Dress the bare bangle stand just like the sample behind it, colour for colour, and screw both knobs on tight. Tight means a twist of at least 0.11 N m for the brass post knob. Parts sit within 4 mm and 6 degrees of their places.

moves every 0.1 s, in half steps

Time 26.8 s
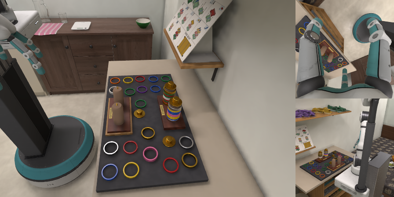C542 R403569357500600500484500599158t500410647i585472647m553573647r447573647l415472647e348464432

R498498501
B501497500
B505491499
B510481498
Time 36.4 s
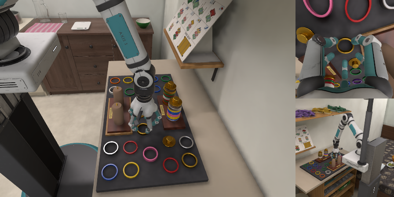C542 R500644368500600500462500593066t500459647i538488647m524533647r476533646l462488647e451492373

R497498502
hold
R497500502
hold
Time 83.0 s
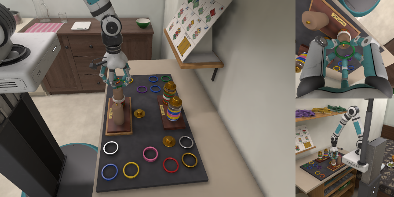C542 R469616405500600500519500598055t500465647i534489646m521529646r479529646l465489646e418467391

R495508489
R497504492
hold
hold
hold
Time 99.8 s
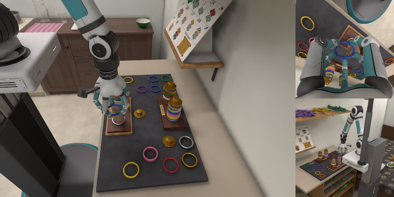C542 R471616367500600499524501597054t500465647i535489647m521529647r479529646l466489647e419467375

R503500558
R500504533
R501506516
R500504507
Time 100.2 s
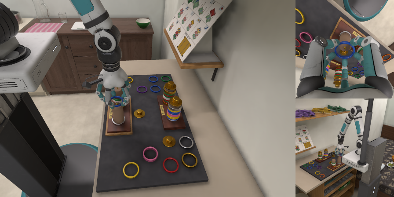C542 R472617376500600500525500597054t500465647i535489647m521529647r479529646l466489647e420467379

R499502503
hold
Rm499497499r501497499l504502498
hold
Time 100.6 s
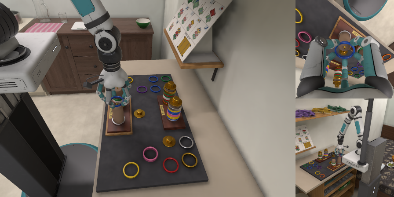C542 R472617377500600500525500597055t500465647i535489647m521528647r479529647l466489647e420467379

hold
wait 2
R498498497
hold
hold
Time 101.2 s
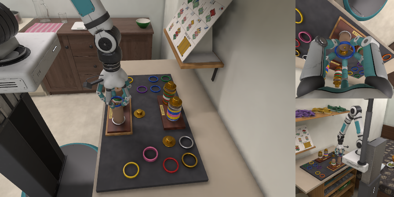C542 R472617376500600500525500597055t500465647i535489647m521528647r479529646l466489646e420467379

hold
R497514499
R497530499i496500498m499498499l503501499
R499540498
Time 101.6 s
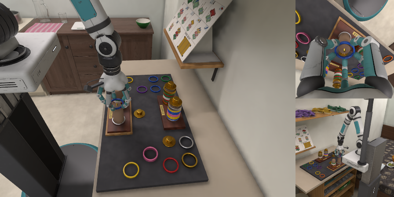C542 R472622376500600500525500597055t500465647i534489646m521528646r479529646l466489646e423468379

R499548498
R499560498
R499568498
R497566499
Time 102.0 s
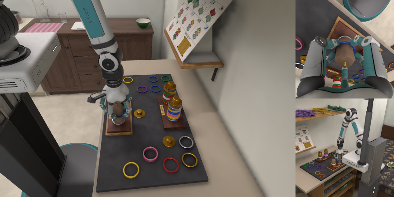C542 R472636376500600500525500597055t500465647i534488646m521528646r479529646l466489646e436476378

R497556499i497501500m499499500r501498500l503500500
R497538499t500501500i499500500r500499500l501500500
R499520498t500499500i501500500m501500500r500501500l499500500
R499508498m501500500
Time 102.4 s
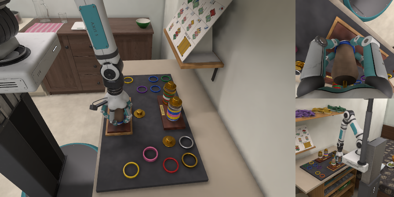C542 R472644376500600500525500597056t500464647i535488646m521529647r479530647l465489647e443483378

Rt500499500m501501500r499501500
Rt500499500i501499500l499500500
Rt500497500i503499500m502503500r498502500l497499500
Rt500496500i504499500m502503500r498503500l496499500
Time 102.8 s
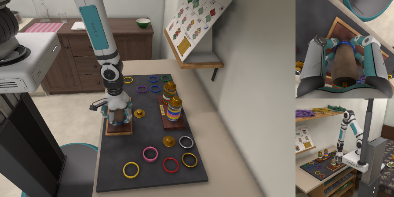C542 R472644376500600500525500597060t500462647i537488646m523530647r478531647l464488647e444483378

Ri503499500r498503500l497499500
Ri501500500m501502500l498499500
R499486498
R499466498
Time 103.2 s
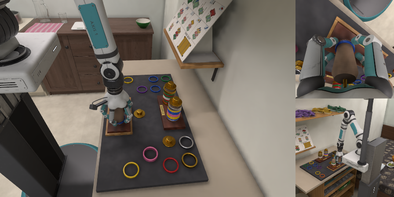C542 R472642376500600500525500597065t500459647i539487646m524533647r476533647l461487647e443482378

R497438499
R497412499
R501400490
R505400475
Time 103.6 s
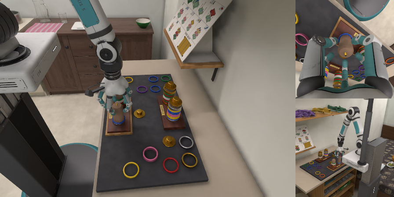C542 R472622375501600500525500597065t500459647i539487646m524533647r476533647l461487647e427471378

R514432448
R524478420
R530516404
R530538404498500501500
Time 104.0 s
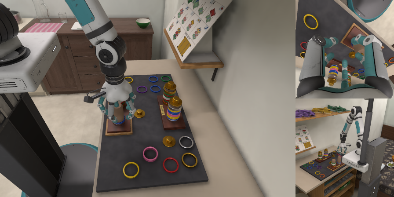C542 R478619358500600501525499597066t500459647i539487646m524533647r476533647l461487647e424469372

R528550407
R526556413
R525560414
R525560414
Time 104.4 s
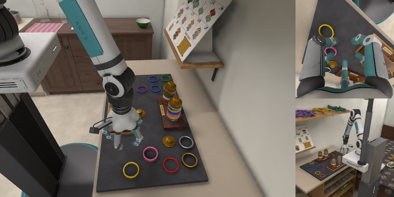C542 R484632338499600500525500597066t500459647i539487646m524533647r476533647l461487647e436480359

R524556420
R521552426
R516540444
R510524465
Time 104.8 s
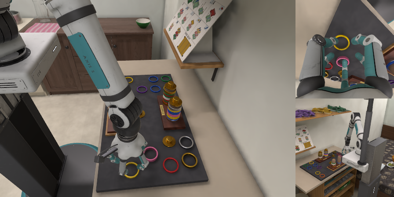C542 R488642324500600500525500597066t500459647i539487646m524533647r476533647l461487647e443491349

R504512481
R501506490
R499502496
hold
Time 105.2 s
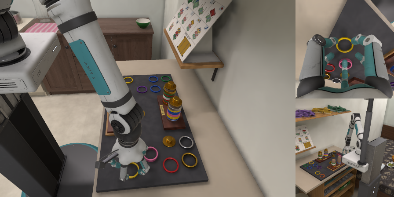C542 R489644321500600500525500597066t500459647i539487646m524533647r476533647l461487647e444493346

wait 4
R499498503
hold
hold
R497500499
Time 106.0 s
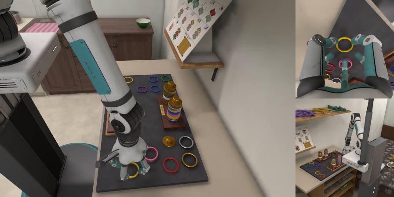C542 R489644322500600500525500597066t500459647i539487646m524533647r476533647l461487647e444493347

R497514499
R498526501t500503500m499499500r501498500l502501500
R498530501t500502499i499500500r501498499
R498526501t500503499i497501500m497497499r502496499l504501499
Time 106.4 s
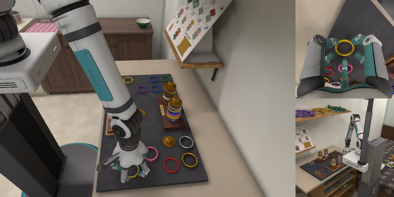C542 R489650322500600500525500597062t500461647i538487646m524532647r477532646l463488647e446497345

R498522501t500501500i498501500m499498500r501499500l502500500
R498518501t500502499m498498499r502498499l503501499
Rt500502500i499501500m499498500
Rt500499500i499500500m500500501r500500501l499500500
R497500499t500502501i498501501m499498501r501498501l502501501
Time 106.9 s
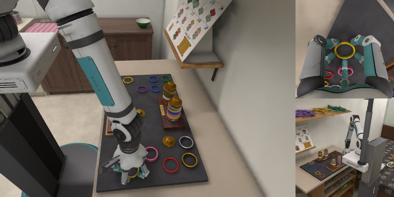C542 R489653322500600500525500597058t500463646i536488646m522530646r479530646l465489646e448500345

Rt500504501i496501501m498497501r502497501l503501501
R498502501500502500500i496501500m497496500r503496500
Rt500501500i494502500m497495500r501498500l505502500
Rt500503498i495502498m497496498r502496498l504501498
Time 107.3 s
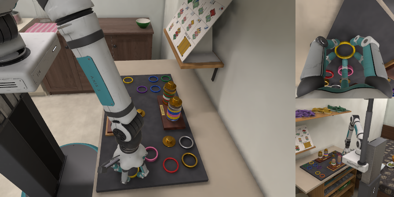C542 R489652322500600500526500597056t500465647i535489647m522529647r479529647l467489647e448500345

Rt500504498i496502498
Rm497497498
Rt500503499r502497499l503501499
R497502499
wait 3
R497500499
R497496499
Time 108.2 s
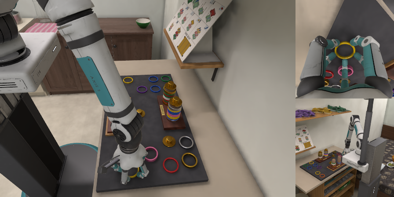C542 R489653322500600500526500597055t500465647i535489646m521529647r479529646l467489646e448500344

R498492501
R498482501
R497474502
R493462514
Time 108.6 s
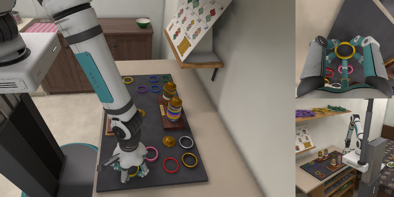C542 R489649322500600500526500597055t500465647i535489646m521529647r479529647l467489646e446497345

R488450532
R484434552
R477424568i496500499
R474424577
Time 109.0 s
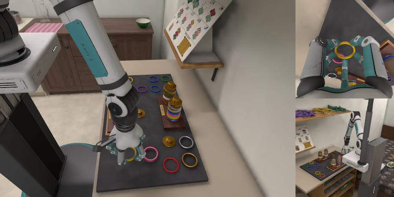C542 R486636332500600500526500597055t500465647i535489646m521529647r479529647l467489646e440485354

R474428580
R473434583
R471442586
R470450592
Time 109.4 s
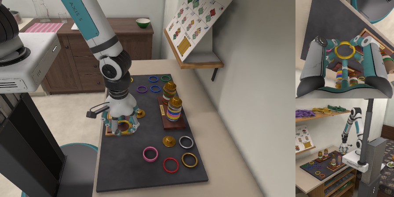C542 R480621351500600499526501597055t500465647i534489646m521529647r479529647l467489646e428472367

R469458595503498501500
R469476590
R470492582
R479502559
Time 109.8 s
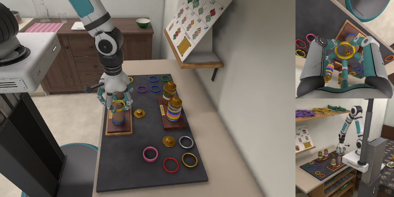C542 R473616371500600500525500597055t500465647i534489646m521529647r479529647l467489646e420467377

R489506534
R494506516
R496504508500500500500
R498502504
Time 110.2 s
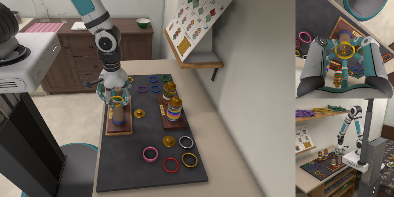C542 R472617376500600500525500597055t500465647i534489646m521529647r479529647l467489646e420467379

hold
hold
hold
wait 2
R498500497
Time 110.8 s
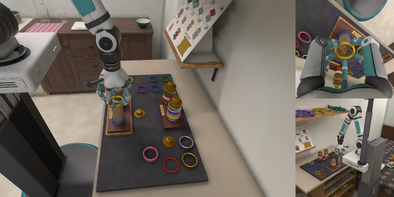C542 R472617377500600500525500597055t500465647i534489646m521529647r479529647l467489646e420467379

hold
hold
hold
R498512497
R498528497
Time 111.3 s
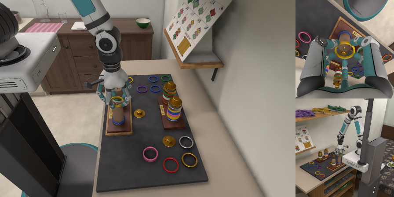C542 R472619376500600500525500597055t500465647i534489646m521529647r479529647l467489646e421468379

R499538498
R499544498
R499556498i497501499r502496499l504502499
R497564499
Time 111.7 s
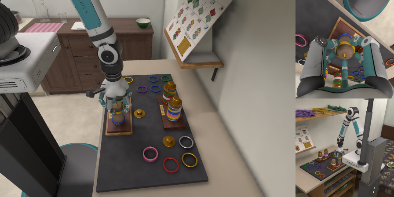C542 R472629376500600500525500597055t500465647i534489646m521529647r479529647l467489646e431473378

R497560499
R499550498i498501499m499498499r501497499l503501499
R497534499t500501500i499500500m500499500r501499500l501500500
R497520499t500499500i500499500m500501500r500501500l499500500
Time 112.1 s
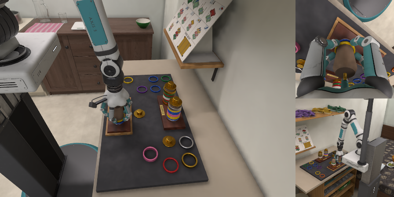C542 R472641376500600500525500597055t500465647i535489646m521529647r479529647l467489647e441481378

Ri501500500m500501500
R499500498t500499500i501500500m501501500r499501500l499500500
Rt500499500i501500500m501501500r499501500l499500500
Rt500497500i503499500m502502500r498502500l497499500
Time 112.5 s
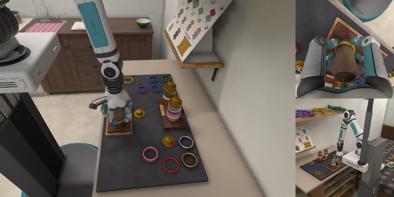C542 R472642376500600500525500597058t500464647i536489647m522530647r478531647l465489647e442482378

Rt500495500m502503500r498503500l496498500
Rr498502500
hold
R499496498
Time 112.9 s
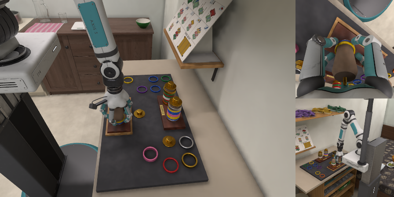C542 R472642376500600500525500597065t500459647i539488647m524533647r476533647l462487647e442482378

R499478498
R499454498
R497426499
R496406505
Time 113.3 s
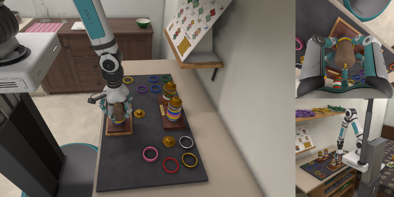C542 R472632376500600500525500597066t500459647i539488647m524533647r476533647l462487647e434475378

R498404526500504500500
R500418550500508500500
R502444580501510502500
R505472598501512502500
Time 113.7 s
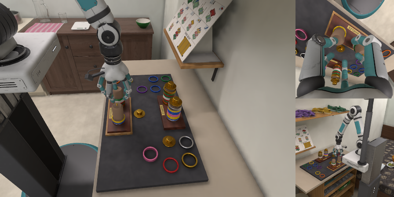C542 R472615387500600499530500595066t500459647i539488647m524533647r476533647l461487647e418466383

R505492605502514499500
R504506608502516499500
R503514606503516501500
R503520606503514501500
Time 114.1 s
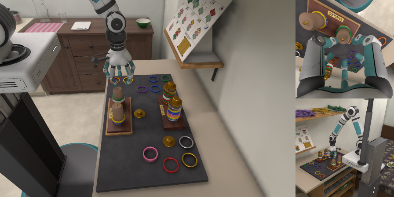C542 R473615411500600499541501591066t500459647i539488647m524533647r476533647l461487647e419467393

R503528603503514501500
R502534602502514499500
R501538600502516499500
R503542599503516501500
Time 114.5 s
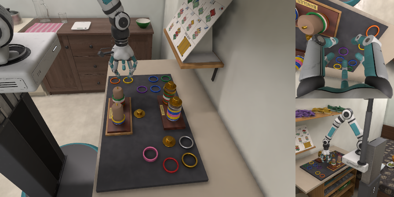C542 R474622434500600499551501586066t500459647i539488647m524533647r476533647l461487647e426474406

R502548594503514501500
R502554590502514499500
R502560580502514499500
R501562567502512499500
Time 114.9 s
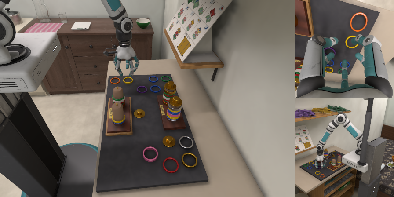C542 R475634454500600499560501580066t500459647i539488647m524533647r476533647l461487647e432485420

R500552540
R500536519
R499520506
R497512499
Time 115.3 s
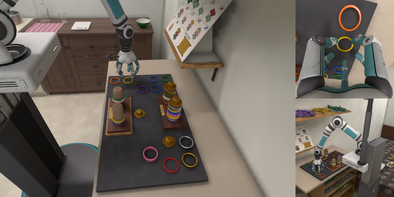C542 R475643461500600499562500578066t500459647i539488647m524533647r476533647l461487647e435493427

hold
R499500498
hold
hold
R499514498
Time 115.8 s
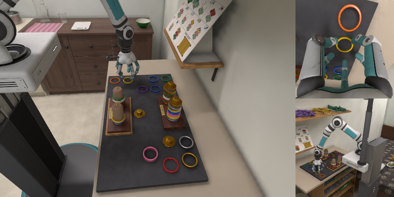C542 R475644461500600500562500578066t500459647i539488647m524533647r476533647l461487647e436493427

R501528497501502502500t500502500i498500500m499498500r501498500l502501500
R501530497t500503499i497501499m498497499r502497499l503501499
R498526497500500500500i496501499m498497499r503497499l504502499
R496520498t500501500i499500500m499499500r501499500l501501500
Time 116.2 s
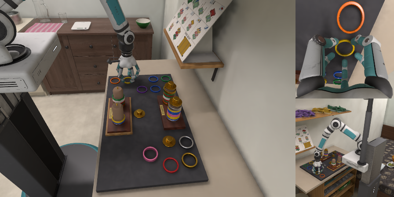C542 R475651461500600500563500578061t500461646i536488646m522531646r478531646l464488646e438498429

R496516498t500502500i498501500m499498500r502498500l502501500
R499508498t500500501i500500501m500500501r500500501l499500501
hold
Rr499501500l499500500
Rt500504500i497501500m498498500r502498500l503501500
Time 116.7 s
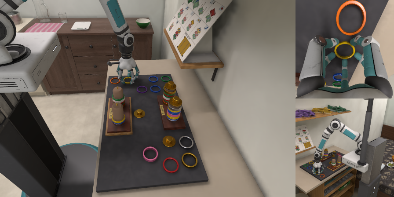C542 R475653461500600500563500578059t500462647i535489647m522530647r478530647l464488647e439500430

R498502497t500506500i495502500m497496500r503496500l505502500
hold
Rt500501500i499500500m497495500r500499500l500500499
Rt500503498i496501498m498497498r502496498l504501498
R498504497
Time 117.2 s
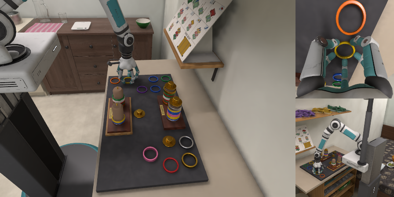C542 R475653461500600500563500578055t500465647i534488647m521529647r479528647l466489646e439500430

hold
Rt500503499r502497499
R498502497
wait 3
R498500497
R498496497
R498492497
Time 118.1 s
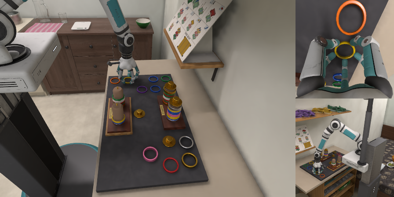C542 R475652461500600500563500578055t500465646i534489646m521529646r479529646l466489646e439500430

R498482497
R497474495
R497464485
R497454471
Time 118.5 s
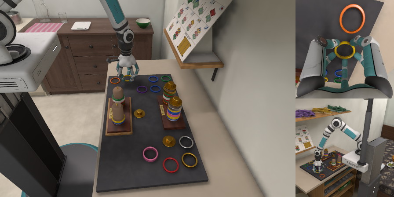C542 R475646459500600500563500578055t500465646i534489646m521529646r479529646l466489646e437495427

R497442449
R495434431
R496434421
R495438417
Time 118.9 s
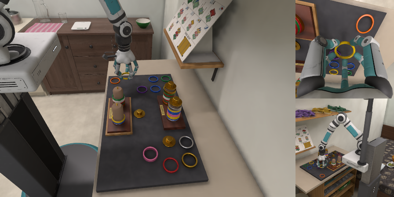C542 R474632444500600500563500578055t500465646i534489646m521529646r479529646l466489646e433483416

R496442414
R495446412
R494452408
R494454408
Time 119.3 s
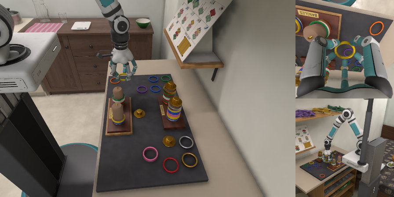C542 R474621424500600500563500578055t500465646i534489646m521529646r479529646l466489646e426473402

R496458407
R495462405
R493466402
R494470401
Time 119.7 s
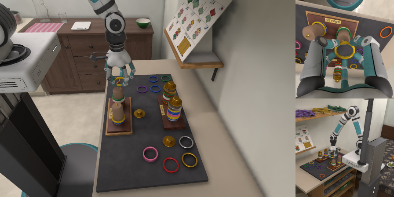C542 R473613403500600501563500578055t500465646i534489646m521529646r479529646l466489646e418467390

R496480400
R496490400
R494506408
R496518421
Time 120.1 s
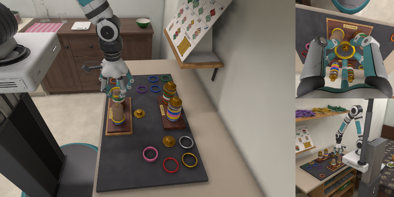C542 R472613383500600501563500578055t500465646i534489646m521529646r479529646l466489646e415465382

R498524446
R499522469
R498516487
R498508494
